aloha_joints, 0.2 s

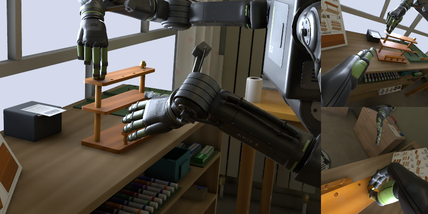R joints 83 25 -71 67 110 -83 -60, 534 -69 199, -1 0 -100, -19 98 0, 9, tips 15 35 124, 24 60 126, 6 58 126, -9 40 61, -21 39 55. L joints -6 50 11 121 102 -72 20, 336 203 158, -34 -75 -57, -93 37 7, 30, tips 56 -104 74, 27 -144 97, 4 -154 102, -18 -145 98, -40 -123 85. Torso joints 393. Base. Camera 372 1247 469, 0 -97 -26, -100 -1 6
[-0.101, 0.874, 0.187, 2.113, 1.778, -1.258, 0.344, 0.31, 0.056, -0.104, 0.074, 0.027, -0.144, 0.097, 0.004, -0.154, 0.102, -0.018, -0.145, 0.098, -0.040, -0.123, 0.085, 1.441, 0.443, -1.241, 1.176, 1.915, -1.452, -1.041, 0.10, 0.015, 0.035, 0.124, 0.024, 0.060, 0.126, 0.006, 0.058, 0.126, -0.009, 0.040, 0.061, -0.021, 0.039, 0.055, 0.393, 0.000, 0.000, 0.000]

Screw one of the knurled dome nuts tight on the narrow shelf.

[-0.093, 0.874, 0.179, 2.110, 1.775, -1.259, 0.341, 0.31, 0.056, -0.104, 0.075, 0.027, -0.144, 0.097, 0.004, -0.154, 0.102, -0.018, -0.145, 0.097, -0.040, -0.124, 0.084, 1.439, 0.450, -1.241, 1.186, 1.909, -1.442, -1.024, 0.00, 0.015, 0.044, 0.121, 0.023, 0.054, 0.124, 0.007, 0.054, 0.123, -0.010, 0.040, 0.060, -0.021, 0.039, 0.053, 0.393, 0.000, 0.000, 0.000]
